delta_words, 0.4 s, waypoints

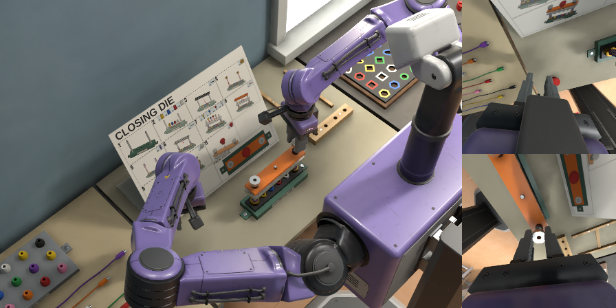R 132 1350 999, 0 100 0, -48 0 88, 25. L -138 1364 784, 0 100 0, 97 0 24, 26. Base. Camera 1496, -2 81 58, 100 2 0

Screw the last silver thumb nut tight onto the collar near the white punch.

R left 1 down 10 close 10 L right 0 B500500500
